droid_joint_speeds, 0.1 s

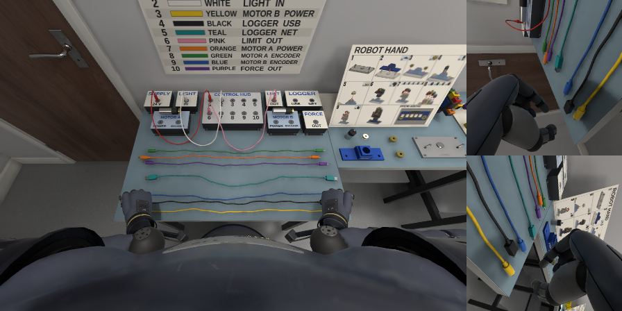R joints 11 61 -88 138 -33 -114 66, 238 -331 72, 2 -71 -70, 100 0 3, 11, tips 15 29 124, 16 65 126, 6 44 74, -10 40 66, -21 39 60. L joints -7 54 -69 138 -41 -110 54, 236 311 71, 3 71 -71, -100 1 -3, 10, tips 15 -29 124, 15 -64 126, 6 -43 74, -10 -40 66, -22 -39 60. Torso joints 776. Base. Head 0 63. Camera 113 0 667, 45 0 -89, 0 -100 0

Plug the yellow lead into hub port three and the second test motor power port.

[-0.04, 0.09, 0.01, -0.03, 0.03, 0.16, 0.14, 0.89, 0.000, 0.000, 0.000, 0.000, 0.000, 0.000, 0.000, 0.000, 0.000, 0.000, 0.000, 0.000, 0.000, 0.000, 0.000, 0.01, -0.07, -0.03, -0.11, -0.07, -0.03, -0.04, 0.89, 0.000, 0.000, 0.000, 0.000, 0.000, 0.000, 0.000, 0.000, 0.000, 0.000, 0.000, 0.000, 0.000, 0.000, 0.000, 0.000, 0.000, 0.000, 0.00, 0.00, 0.00]
